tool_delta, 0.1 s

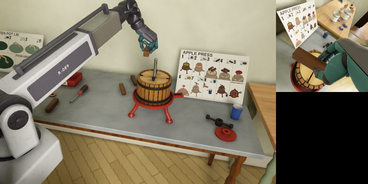R 58 394 1025, -7 97 21, 99 10 -12, 22, tips 15 29 122, 23 67 123, 6 66 123, -8 28 64, -17 31 57. Base. Camera 771, 2 53 84, 100 -3 0

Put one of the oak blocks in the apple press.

R481544480499501503485t502528488i498484496m499483493r500500498l501500501
